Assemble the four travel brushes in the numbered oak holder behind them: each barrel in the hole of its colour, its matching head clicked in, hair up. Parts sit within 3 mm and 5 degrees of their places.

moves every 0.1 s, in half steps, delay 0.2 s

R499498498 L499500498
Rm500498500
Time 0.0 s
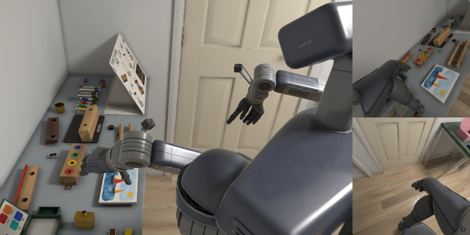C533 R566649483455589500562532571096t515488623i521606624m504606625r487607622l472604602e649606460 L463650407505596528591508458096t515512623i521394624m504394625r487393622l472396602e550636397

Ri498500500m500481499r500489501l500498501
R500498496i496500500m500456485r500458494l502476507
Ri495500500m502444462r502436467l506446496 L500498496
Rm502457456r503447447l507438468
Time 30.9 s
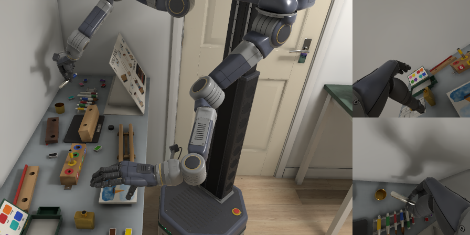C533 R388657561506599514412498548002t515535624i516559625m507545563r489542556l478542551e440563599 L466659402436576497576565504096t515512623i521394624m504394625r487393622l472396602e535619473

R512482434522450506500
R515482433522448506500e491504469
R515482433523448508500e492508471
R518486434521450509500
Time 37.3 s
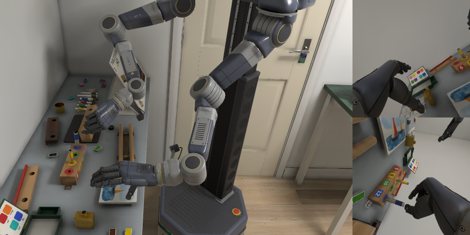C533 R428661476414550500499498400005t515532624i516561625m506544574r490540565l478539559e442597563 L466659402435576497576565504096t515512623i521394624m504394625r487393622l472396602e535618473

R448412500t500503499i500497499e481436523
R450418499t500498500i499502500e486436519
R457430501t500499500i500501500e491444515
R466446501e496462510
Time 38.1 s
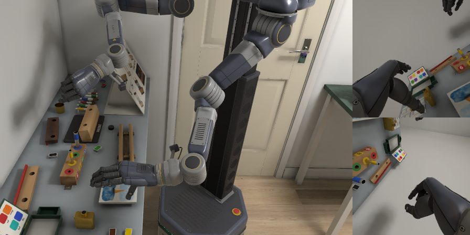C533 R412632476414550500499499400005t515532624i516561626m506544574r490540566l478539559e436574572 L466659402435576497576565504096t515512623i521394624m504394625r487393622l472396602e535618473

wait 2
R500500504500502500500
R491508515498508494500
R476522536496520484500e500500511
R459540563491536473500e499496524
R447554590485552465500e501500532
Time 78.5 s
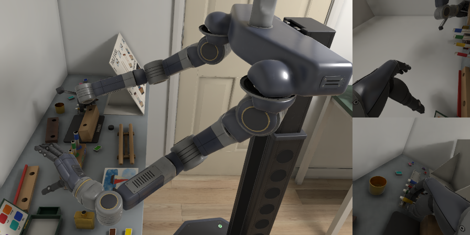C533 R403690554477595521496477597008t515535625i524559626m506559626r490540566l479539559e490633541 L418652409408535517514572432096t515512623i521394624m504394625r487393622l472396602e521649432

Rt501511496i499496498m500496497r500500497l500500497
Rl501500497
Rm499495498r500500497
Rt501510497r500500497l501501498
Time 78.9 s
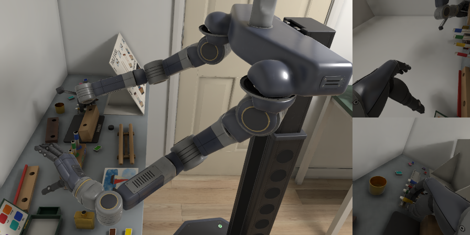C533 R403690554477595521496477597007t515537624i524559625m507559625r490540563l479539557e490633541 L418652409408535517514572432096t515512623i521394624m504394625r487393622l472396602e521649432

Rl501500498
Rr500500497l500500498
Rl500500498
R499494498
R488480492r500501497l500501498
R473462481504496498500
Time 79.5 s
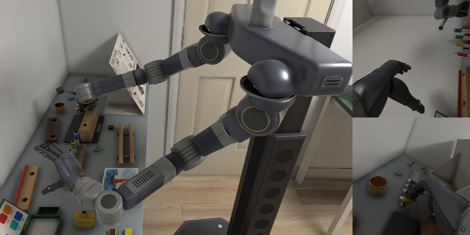C533 R403690554477595521496477597007t515537624i524559625m506559625r490540560l479540554e490633541 L418652409408535517514572432096t515512623i521394624m504394625r487393622l472396602e521649432

R460444462514486498500
R458430446524478496500r500501499l500501499
R467428431533470495500e468468476
R477432425537464495500
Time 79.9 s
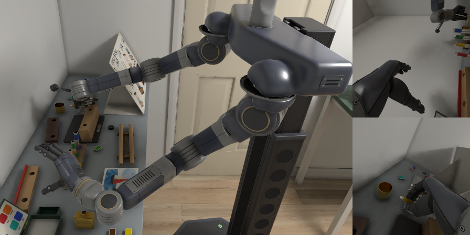C533 R395681548476594526489471595007t515537624i524559625m506559625r490541557l478541552e483627536 L418652409408535517514572432096t515512623i521394624m504394625r487393622l472396602e521649432

R489442427539460495500i499495498r500501499
R494450429539460495500
R500458433537462495500
R504462431537462495500
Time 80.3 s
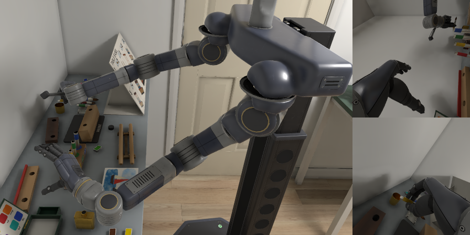C533 R390667533470585544462447576007t515537624i524559625m506559625r490542556l478542551e480623534 L418652408408535517514572432096t515512623i521394624m504394625r487393622l472396602e521649432

R507466434539462495500e493482503
R510468437539462495500e492478506
R511472439537462495500e494480507
R513474438537462495500e494480507
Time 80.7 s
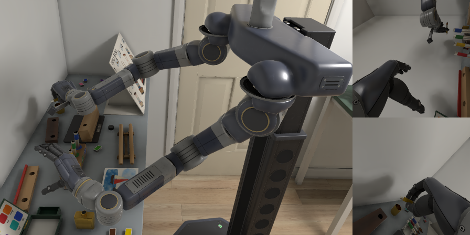C533 R390658519459571557442431543007t515537624i523559625m506559625r490542556l478542551e478620535 L418652408408535517514572432096t515512623i521394624m504394625r487393622l472396602e521649432

R516474439539462495500e492474508
R516476441539462495500
R518478440539462495500
R520480439537462495500
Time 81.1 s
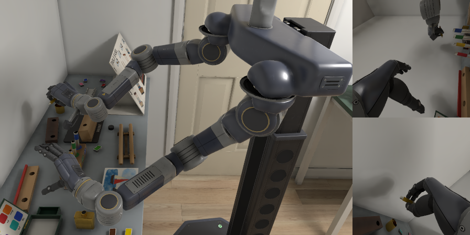C533 R392653507446557561432427508007t515537624i523559625m506559625r490542556l478542551e477616537 L418652408408535517514572432096t515512623i521394624m504394625r487393622l472396602e521649432

R521482441536462493500
R523484441538462493500e491458504
R525484440539462495500e489452500
R526486437537460495500e488448498
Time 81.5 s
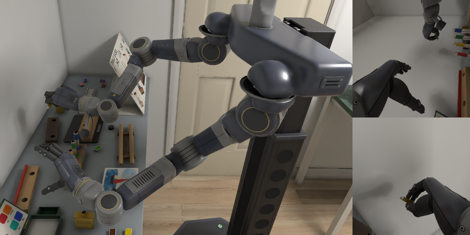C533 R395648494430543558433434467007t515537624i523559625m506559625r490542556l478542551e476609539 L418652408408535517514572432096t515512623i521394624m504394625r487393622l472396602e521649432

R529490436536460493500
R531492435538462493500
R537494433539462495500
R541502428539462495500
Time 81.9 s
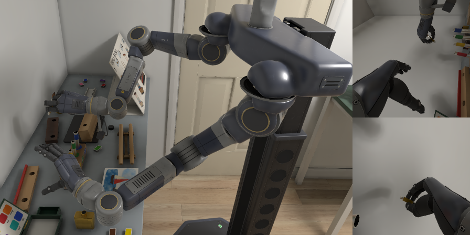C533 R400645479416531545445452431007t515537624i523559625m506559625r490542556l478542551e474598539 L418652408408535517514572432096t515512623i521394624m504394625r487393622l472396602e521649432

R548516428536462493500e495486487
R555530429536462493500e497504493
R557550446533466495500e501530497
R555566466526474495500e506552504
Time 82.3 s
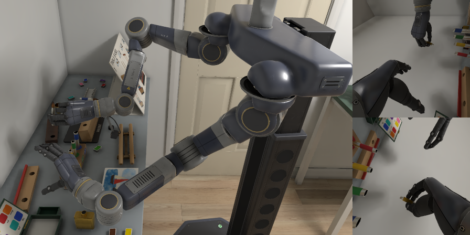C533 R410647461406523525471482406007t515537624i523559625m506559625r490542556l478542551e472592536 L418652408408535517514572432096t515512623i521394624m504394625r487393622l472396602e521649432

R542562487514484498500e508550510
R528548499
R514526503
R505508502500500500500
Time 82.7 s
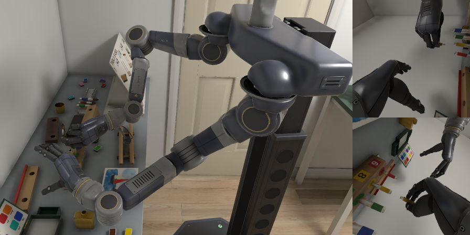C533 R420660454403522512487498401007t515537624i523559625m506559625r490542556l478542551e473602537 L418652408408535517514572432096t515512623i521394624m504394625r487393622l472396602e521649432

hold
Rt500510497i499495499m500495498r499501500
R502498499
hold
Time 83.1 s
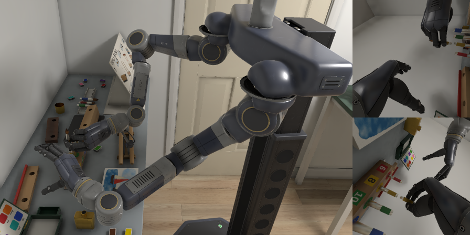C533 R421662454403522512487498401007t515537624i523559625m506559625r490542556l478542551e474603537 L418652408408535517514572432096t515512623i521394624m504394625r487393622l472396602e521649432

R504500498
R504508500502500499500e503512503
R504514500e507522506
R503514501e509528507
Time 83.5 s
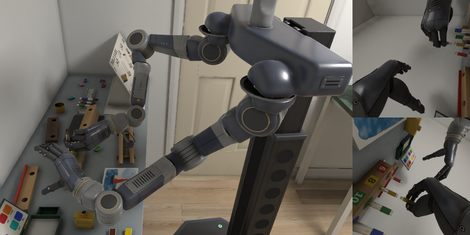C533 R421662454403522512487498401007t514537624i523558625m506559625r490543556l478542551e474603537 L418652408408535517514572432096t515512623i521394624m504394625r487393622l472396602e521649432

R502510499501500502500e507520506
R504506498e503510501
Re501506497
hold
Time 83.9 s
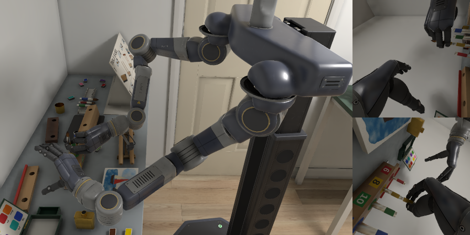C533 R421665454403522513487499401007t513537624i523558625m506559625r490543556l478542551e475608538 L418652408408535517514572432096t515512623i521394624m504394625r487393622l472396602e521649432

hold
R501506502t503517494i499492497m500491496
R500508504t505524489i498489495m500488494
R500510504t505525489i498488495
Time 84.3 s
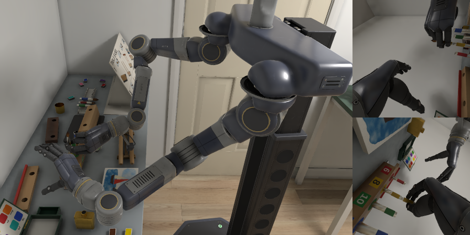C533 R421665454403521513487499401007t513537624i523558625m506559625r490543556l478542551e476608538 L418652408408535517514572432096t515512623i521394624m504394625r487393622l472396602e521649432

R500512504t506525489m499487494
R499512507t506524490
R497514508
hold
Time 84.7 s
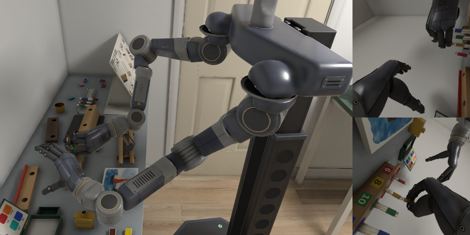C533 R421666455403521512487499401005t512538623i523557625m507559625r490543556l478542551e476609539 L418652408408535517514572432096t515512623i521394624m504394625r487393622l472396602e521649432

hold
hold
R502506504
R504502500t506519493i499491497m499489496
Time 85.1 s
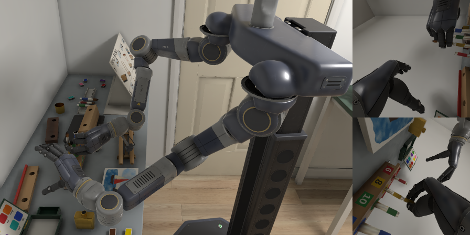C533 R420666455403521512487499401005t512538623i523558625m506559625r490543556l478542551e476609539 L418652408408535517514572432096t515512623i521394624m504394625r487393622l472396602e521649431

Rt502506498i500497499m500496499
R503502501t500499500i500501500m500501500
Rt500498500i500502500m500502500
Rt500497500i500503500m500503500
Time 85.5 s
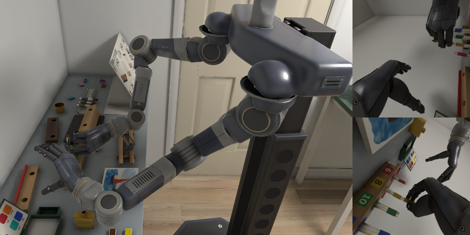C533 R421666455403522512487499401006t512537624i523558625m506559626r490543556l478542551e476609539 L418652408408535517514572432096t515512623i521394624m504394625r487393622l472396602e521649432

Ri500503500m500503500
hold
Rt501497500i500501500m500501499r500499502l500500501
R504494498t502497500r500500504l500499504
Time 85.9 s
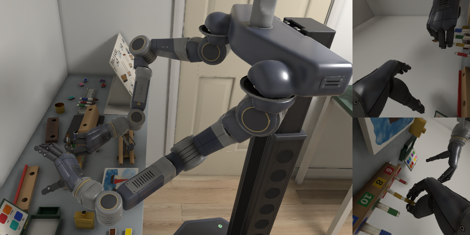C533 R421667455403522513487499401013t512534624i523561625m506563626r490543556l478542551e476609539 L418652408408535517514572432096t515512623i521394624m504394625r487393622l472396602e521649432

R519480499r500499504l500499503
R536464504497502499500i501501500r501497504l501498505
R551446522490512498500t501499501m500500501r501498504l501499503e509486527
R553434543480522498500r500498504l500500503e518492538
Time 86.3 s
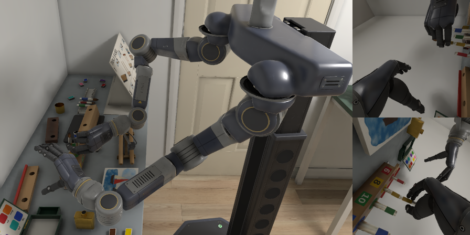C533 R423664455403522513487499401016t514531624i523562625m506563625r490542560l478541555e476608539 L418652408408535517514572432096t515512623i521394624m504394625r487393622l472396602e521649432

R539440566470532495500r500500502l500500502
R521450582465538495500t501500500r500500502
R506464586464540496500r500500502
R497474581462540497500l501500501e546530542
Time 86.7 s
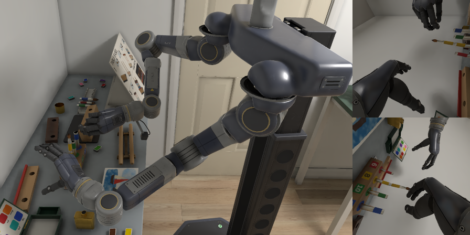C533 R433650470409530528465480409018t514530625i524563625m506563626r490540564l478540558e484608551 L418652408408535518514572432096t515512623i521394624m504394625r487393622l472396602e521649432

R491482577462540497500e542530532
R489488572462540497500e541534524
R486490569462540498500e537536517
R485492567463540500500e535538511
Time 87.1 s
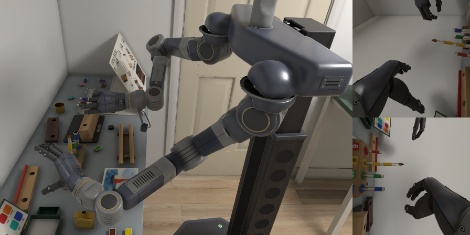C533 R432647486420542542442459429017t515530624i524563625m506563626r490540566l479540559e491613558 L418652408408535517514572432096t515512623i521394624m504394625r487393622l472396602e521649432

R484498565463540500500e533540506
R481500562461540501500e530540500
R481500562462540503500e526538495
R482502562464540502500
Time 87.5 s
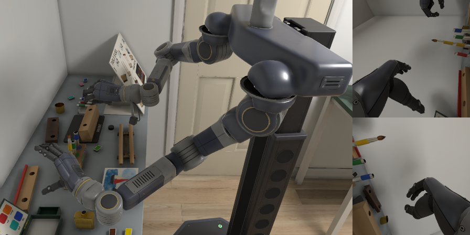C533 R429646501434556550425444465017t515530624i524563625m506563626r490540566l479540559e500621562 L418652409408535517514572432096t515512623i521394624m504394625r487393622l472396602e521649432

R482504560465540504500
R480506561465540504500
R480508561465542504500e507530482
R480510561466542506500e502526480
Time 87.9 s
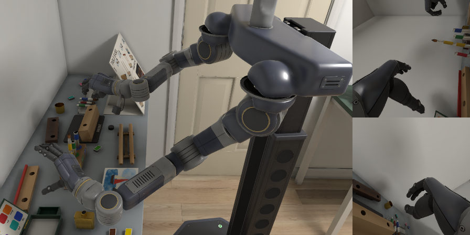C533 R424648517450571549422438511017t515530624i524563625m506563626r490540566l479540559e507632559 L418652409408535517514572432096t515512623i521394624m504394625r487393622l472396602e521649432

R477514559466542506500e500524478
R476516562466542506500e494520476
R476520562468542507500e490516476
R476524562468544507500e485512476
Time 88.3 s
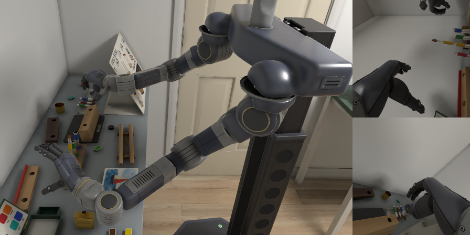C533 R419652531462582542435444551017t515530624i524563625m506563626r490540566l479540559e507637555 L418652409408535517514572432096t515512623i521394624m504394625r487393622l472396602e521649432

R475528565468544507500e481508475
R473534565470544506500e477504477
R473546565472546505500e472500475
R471556564472546505500e469496474
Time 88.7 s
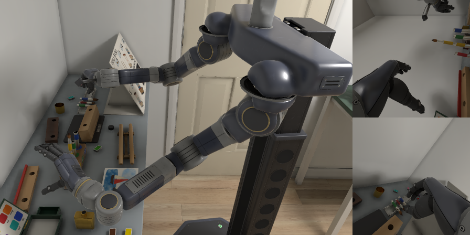C533 R414658544470589534457456579017t515530624i524563625m506563626r490540566l479540559e505639551 L418652409408535517514572432096t515512623i521394624m504394625r487393622l472396602e521649432

R472568557476542506500e469494472
R476576547480536504500e469494472
R485568530486522504500e477496477
R491550515494510502500
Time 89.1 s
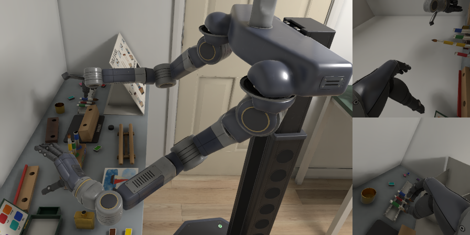C533 R408673557477594524488473595017t515530624i524563625m506563626r490540566l479540559e498639545 L418652409408535517514572432096t515512623i521394624m504394625r487393622l472396602e521649432

R497526503498504501500
R502506499
hold
hold
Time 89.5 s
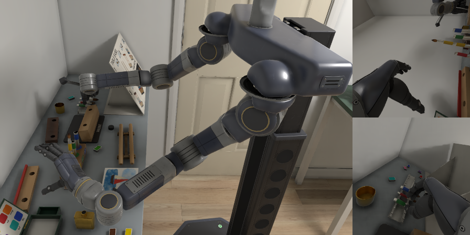C533 R406683560478595521496478597017t515530624i524563625m506563626r490540566l479540559e495638542 L418652409408535517514572432096t515512623i521394624m504394625r487393622l472396602e521649432

R494510500501500502500
R488522503
R486524504
R491524504
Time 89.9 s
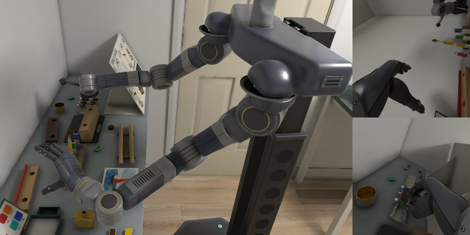C533 R405685560477595521497478597017t515530624i524563625m506563626r490540566l479540559e495638541 L418652409408535517514572432096t515512623i521394624m504394625r487393622l472396602e521649432

R497518503
R501512502
hold
R502500499
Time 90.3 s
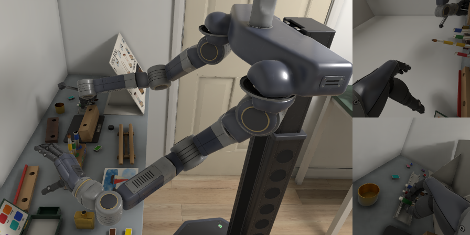C533 R402690561477595521497478597017t515530624i524563625m506563626r490540566l479540559e493638539 L418652409408535517514572432096t515512623i521394624m504394625r487393622l472396602e521649432

Rt500504500i500497501m500495500
Rt500505500m500494500
Rt500505500i500495500m500494499
Rt500505500i500493500m500494500
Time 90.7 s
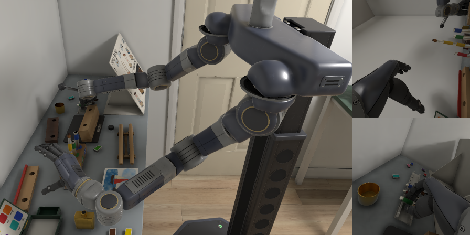C533 R402690562477595521496478597014t515532624i524562626m506561626r490540566l479540559e493638538 L418652409408535517514572432096t515512623i521394624m504394625r487393622l472396602e521649432

Rt500500499i500493499m500499499
Rt500505499i499498499m500497499
Rt501510497i498497498m500496497r500501498l500500498
Rt502515496i498496498m499494498r500500497
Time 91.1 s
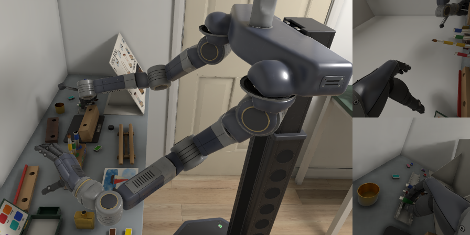C533 R402690562477595521497477597010t515532625i525557626m506558626r490540566l479540559e493638538 L418652409408535517514572432096t515512623i521394624m504394625r487393622l472396602e521649432

Rm499494497l501500497
Rt501513496i499494498r500500497
Rr500500497l501500498
Rr500500497l500500498
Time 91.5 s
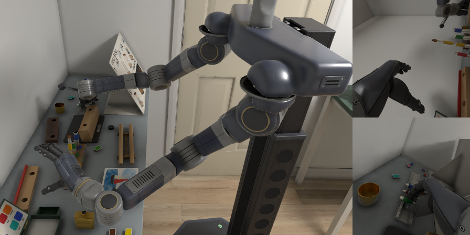C533 R402690562477595521496478597008t515535625i524559626m506557626r490540563l479540557e493638538 L418652409408535517514572432096t515512623i521394624m504394625r487393622l472396602e521649432

hold
R501494497r500500497l500500498
R488480492503500501500
R473462481504496500500r500501497l500501498
R462444466514486498500
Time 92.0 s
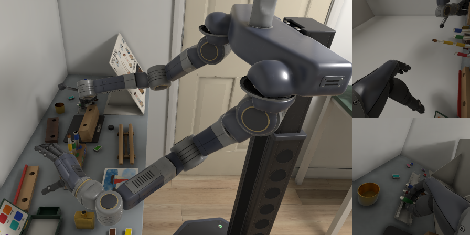C533 R402690561477595521497477597008t515535625i524559626m506557625r490540559l479540554e491637538 L418652409408535517514572432096t515512623i521394624m504394625r487393622l472396602e521649432

R460432452525476498500
R466428440532468498500r499501499l500501498
R477432434536464498500e489488500
R488442436538462497500e497492508
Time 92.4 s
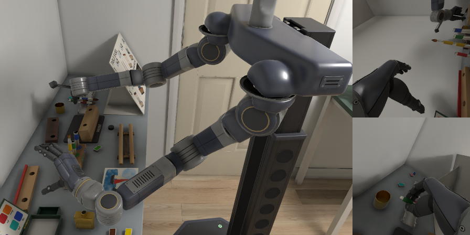C533 R393677554475592531484464592008t515535625i524559626m506557625r491540557l479541552e486633535 L418652408408535517514572432096t515512623i521394624m504394625r487393622l472396602e521649432

R496452439538462497500r500502499
R500458439538462497500
R503462440538462497500
R506464443538462497500
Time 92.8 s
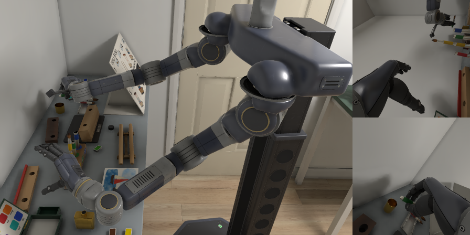C533 R390666542467583546461444573008t515535625i524559626m506557625r490541556l478542551e487632537 L418652409408535517514572432096t515512623i521394624m504394625r487393622l472396602e521649432

R508466442538462497500e507492521
R512470445538464497500e506488524
R512472447536464498500e506486526
R514474446536462498500e507484527
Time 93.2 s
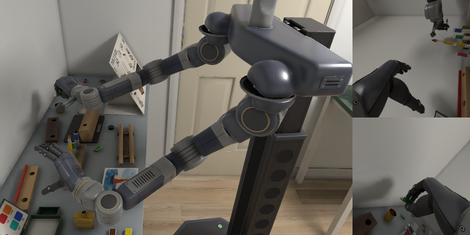C533 R390657529454568556443428540008t515535625i524559626m506557625r490543556l478542551e489632541 L418652408408535517514572432096t515512623i521394624m504394625r487393622l472396602e521649432

R516476445538462497500e505480528
R517478447538462497500e503476529
R518478449538462497500e503470529
R520480448538462497500e501464528
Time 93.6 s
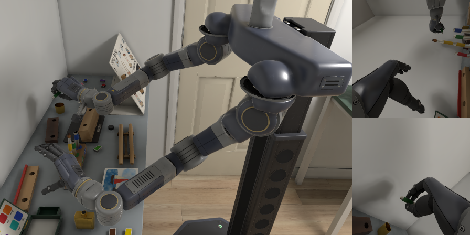C533 R392651517438553559435424500008t515535625i524559626m506557625r490543556l478542551e491628548 L418652409408535517514572432096t515512623i521394624m504394625r487393622l472396602e521649432

R521482448538462497500e497460525
R521484448538464497500e497458523
R523484447536464498500e493454520
R525486446535462496500
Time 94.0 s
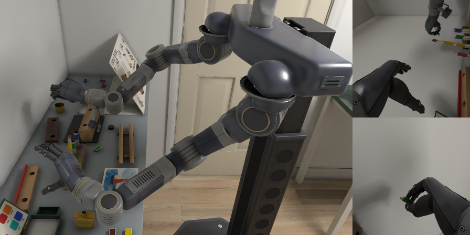C533 R395647506423538552439432460008t515535625i524559626m506557625r490543556l478542551e491621554 L418652409408535517514572432096t515512623i521394624m504394625r487393622l472396602e521649432

R527488445537462495500
R531490444538462497500
R534492440538462497500e486442502
R535498440538462497500e481436495
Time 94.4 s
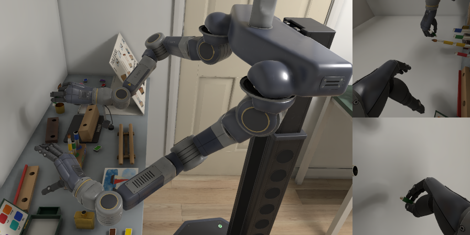C533 R400643493411527537454450427008t515535625i524559626m506557625r490543556l478542551e490610558 L418652408408535517514572432096t515512623i521394624m504394625r487393622l472396602e521649432

R538506436538462497500
R545518436537462495500
R551530435535464496500
R554550447532468498500e479484476
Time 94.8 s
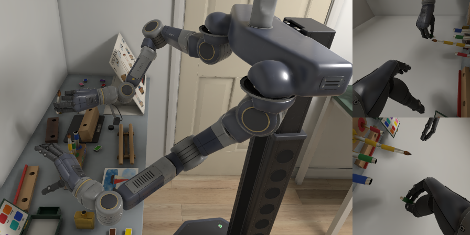C533 R407643479404521517478476406008t515535625i524559626m506557625r490543556l478542551e487597558 L418652409408535517514572432096t515512623i521394624m504394625r487393622l472396602e521649432

R550562459527472497500e486508482
R538558477516484497500t500512496m500494498e502538499
R527546491506494500500e509548505
R514526498
